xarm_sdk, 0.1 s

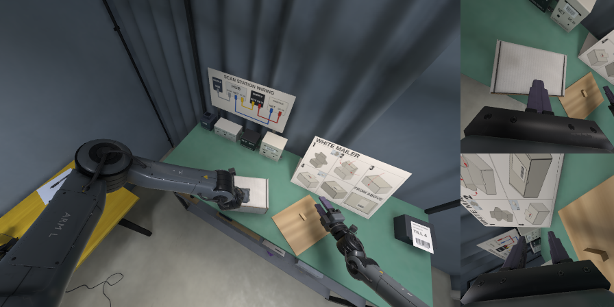R 568 -371 113, 89 27 -36, -38 2 -93, 44. L 519 11 214, 48 -18 -86, -1 -98 20, 0. Base. Camera 230 12 942, 55 9 -83, 17 -99 0
right.set_servo_cartesian([567.7, -370.6, 113.1, -111.1, 6.9, -75.6])
right.set_gripper_position(393)
left.set_servo_cartesian([518.8, 10.6, 214.1, 167.2, -28.4, 5.4])
left.set_gripper_position(0)
base.move(0.0, 0.0, 0.0)

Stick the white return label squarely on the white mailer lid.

right.set_servo_cartesian([567.9, -371.4, 113.5, -111.1, 6.9, -75.5])
left.set_servo_cartesian([518.9, 9.9, 214.2, 167.2, -28.4, 5.4])
base.move(-11.9, -56.8, -1.8)
